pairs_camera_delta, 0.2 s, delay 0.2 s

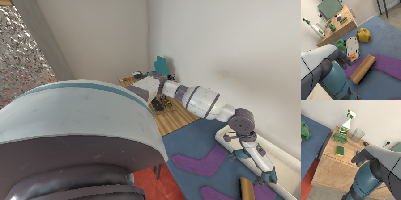R 497 624 -255, 0 80 60, 97 -14 18, 119, tips 21 -14 152, 30 130 154, 6 130 155. L 445 325 475, 4 79 61, -59 -47 65, 90, tips 21 -4 153, 34 -114 155, 9 -114 155. Base. Head 77 37. Camera 675, 0 -80 -60

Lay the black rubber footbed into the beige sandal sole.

R: position x=+0 y=-1 z=+0 rotation rx=-0.1 ry=+0.0 rz=+0.0 thumb thumb_x=+0 thumb_y=+0 thumb_z=+0 | L: position x=-48 y=-64 z=+66 rotation rx=-0.1 ry=-6.7 rz=-4.2 grip=-2 thumb thumb_x=+0 thumb_y=+0 thumb_z=+1 index index_x=+0 index_y=+2 index_z=+0 middle middle_x=+0 middle_y=+2 middle_z=+0 | base forward=+0 left=+0 turn_left=+0.0
